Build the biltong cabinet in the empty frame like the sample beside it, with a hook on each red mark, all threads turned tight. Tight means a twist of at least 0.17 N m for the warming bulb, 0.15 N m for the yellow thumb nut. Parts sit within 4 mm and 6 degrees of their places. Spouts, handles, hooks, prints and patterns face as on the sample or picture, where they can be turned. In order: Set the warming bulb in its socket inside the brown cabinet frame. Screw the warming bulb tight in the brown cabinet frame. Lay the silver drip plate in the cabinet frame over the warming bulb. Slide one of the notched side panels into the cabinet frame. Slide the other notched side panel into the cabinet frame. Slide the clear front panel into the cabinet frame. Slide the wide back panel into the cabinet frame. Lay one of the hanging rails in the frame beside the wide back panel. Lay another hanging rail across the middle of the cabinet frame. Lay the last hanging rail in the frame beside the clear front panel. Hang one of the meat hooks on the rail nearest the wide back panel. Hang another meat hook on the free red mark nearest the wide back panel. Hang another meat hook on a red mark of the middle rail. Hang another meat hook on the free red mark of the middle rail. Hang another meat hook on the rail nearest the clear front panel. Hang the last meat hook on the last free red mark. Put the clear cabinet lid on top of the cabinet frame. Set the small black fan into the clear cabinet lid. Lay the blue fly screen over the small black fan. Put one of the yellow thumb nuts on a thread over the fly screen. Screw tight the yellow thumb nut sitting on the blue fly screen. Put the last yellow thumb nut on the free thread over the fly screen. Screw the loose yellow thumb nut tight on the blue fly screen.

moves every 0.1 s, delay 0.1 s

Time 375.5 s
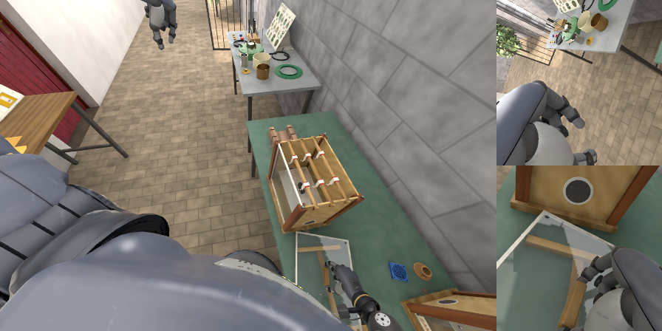C556 R573693250475597505518500598035t516511625i516579625m506544563r490541557l479541552e529618175 L439550390471595512464501407016t515475624i516432626m506457574r490460566l479461559e393502300 E521556

hold
Rr499501499
hold
hold
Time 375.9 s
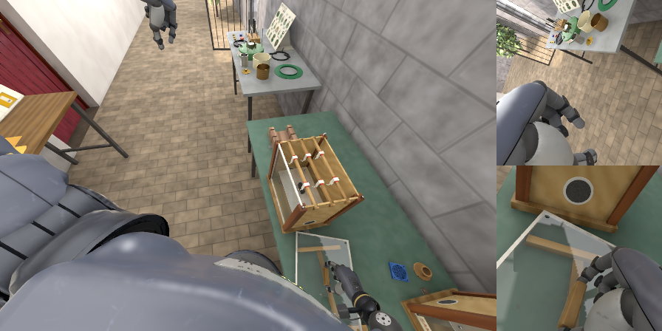C556 R573693250475597504517500598036t516511625i516579625m507545563r490542556l478541551e526619178 L439550390471595512464501407016t515475624i516432626m506457574r490460566l479461559e393502300 E521556

R500492500e503497493
R501482500e509493484
R504468500501499500500e518489475
R508456499501498500500t505535492r500501500e525486471
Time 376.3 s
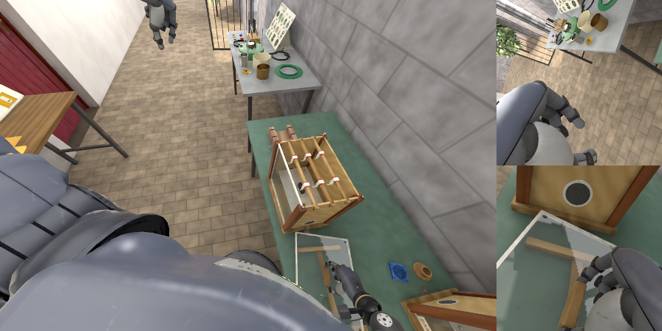C556 R573690250475597504517500598036t514511625i516579625m507545563r490542556l478542551e528618175 L439550390471595512464500407016t515475624i516432626m506457574r490460566l479461559e393502299 E521556

R512449498500497500500e525488476
R515447498500497500500
R518447498500497501500
R520447498500496501500
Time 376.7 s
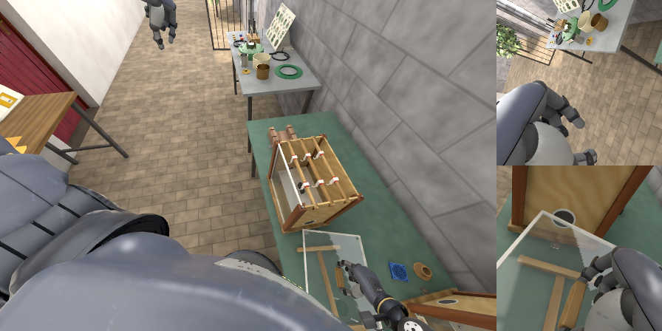C556 R577671250475597503514500599036t515511625i516579625m507545563r490543556l478542551e537613165 L439550390471595512464501407016t515475624i516432626m506457574r490460566l479461559e392502300 E521556

R522448497500496500500
R522449497500496500500e535496495
R522448499500495500500
R521448502500495500500
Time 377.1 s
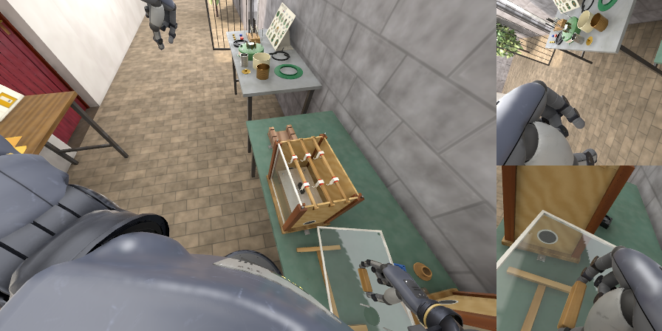C556 R586649248474597502508500600036t515511625i516579625m507545563r490543556l478542551e551611161 L439550390471595512464500407016t515475624i516432626m506457574r490460566l479461559e392502300 E521556

R519448506500495500500
R516448510500495500500
R512449517500495500500
R508452524500495501500
